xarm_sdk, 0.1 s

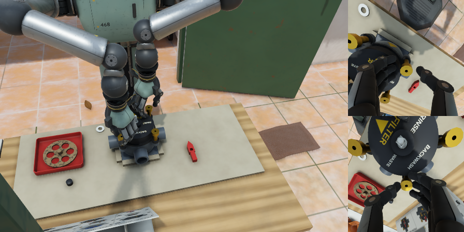R 551 -63 157, -1 -1 -100, 71 70 -1, 22, tips 0 -20 145, 23 14 145, 0 20 146, -23 14 145. L 432 55 155, -1 1 -100, -45 89 1, 44, tips 0 32 145, 23 -30 147, 0 -30 147, -23 -30 147. Base. Camera 1189 -75 930, -65 20 -73, 25 97 4
right.set_servo_cartesian([551.1, -63.3, 157.2, -179.3, 0.0, 134.4])
right.set_gripper_position(149)
right.move_thumb(0.0, -19.7, 144.7)
right.move_index(23.0, 13.7, 144.9)
right.move_middle(0.0, 20.1, 146.5)
right.move_ring(-23.0, 13.7, 145.1)
left.set_servo_cartesian([432.5, 54.7, 155.1, 179.4, -0.1, -153.0])
left.set_gripper_position(299)
left.move_thumb(0.0, 32.1, 145.1)
left.move_index(23.0, -30.3, 146.6)
left.move_middle(0.0, -30.0, 147.0)
left.move_ring(-23.0, -30.4, 146.8)
base.move(0.0, 0.0, 0.0)

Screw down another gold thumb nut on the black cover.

right.set_servo_cartesian([551.9, -62.6, 157.3, -179.7, 0.5, 105.4])
right.set_gripper_position(48)
right.move_thumb(0.0, -13.4, 142.5)
right.move_index(23.0, 14.4, 145.9)
right.move_middle(0.0, 13.2, 144.8)
right.move_ring(-23.0, 13.9, 145.1)
left.set_servo_cartesian([433.2, 55.4, 155.3, 179.5, 0.3, -123.5])
left.set_gripper_position(305)
left.move_thumb(0.0, 32.4, 145.2)
left.move_index(23.0, -30.0, 146.5)
left.move_middle(0.0, -30.9, 146.9)
left.move_ring(-23.0, -30.1, 146.8)
